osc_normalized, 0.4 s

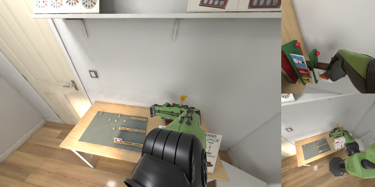R 125 -707 223, -79 -33 -52, 31 -94 13, 0, tips 15 41 124, 16 55 125, 7 45 63, -10 43 56. Base. Head -60 39. Camera 91 -75 881, 39 -68 -63, -87 -49 0

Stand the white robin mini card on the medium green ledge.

[0.030, -0.124, -0.044, 0.050, -0.012, 0.005, 1.00, 0.000, 0.000, 0.000, 0.000, 0.000, 0.000, 0.000, 0.000, 0.000, 0.000, 0.000, 0.000, 0.000, 0.000, 0.000, 0.000, 0.000]
